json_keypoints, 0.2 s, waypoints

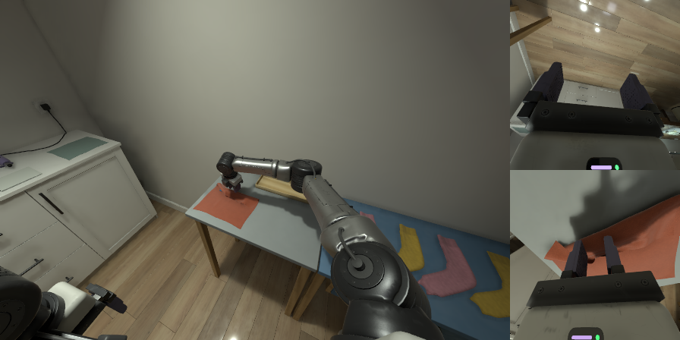R 482 -640 853, -3 -21 -98, -91 40 -5, 30. L 448 -37 1079, 0 0 -100, 0 100 0, 94. Base. Camera 187 -82 1445, 25 -75 -61, -95 -32 0
{"right": {"points": [485.6, -615.5, 970.1, 504.8, -650.1, 854.0, 459.0, -630.1, 851.3]}, "left": {"points": [447.5, -36.8, 1199.0, 447.4, 20.3, 1079.1, 447.6, -93.7, 1079.0]}, "base": [0.0, 0.0, 0.000]}

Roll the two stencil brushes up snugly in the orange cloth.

{"right": {"points": [486.0, -613.9, 958.1, 505.2, -648.5, 842.1, 459.4, -628.3, 839.3]}, "left": {"points": [447.4, -36.8, 1199.0, 447.4, 20.2, 1079.0, 447.5, -93.8, 1079.0]}}
